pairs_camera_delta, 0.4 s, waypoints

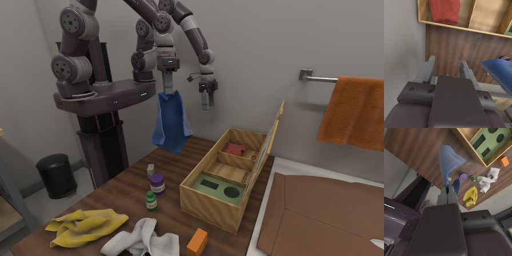R -91 -143 695, 1 91 41, 40 37 -84, 6. L 84 -112 903, 8 92 37, -51 36 -78, 63. Base. Camera 532, -1 -91 -41

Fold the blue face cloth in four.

R: position x=+5 y=+2 z=+1 rotation rx=+0.1 ry=+15.5 rz=+7.0 grip=-1 | L: position x=-9 y=+0 z=-1 rotation rx=-1.0 ry=+0.7 rz=-1.8 | base forward=+0 left=+0 turn_left=+0.0
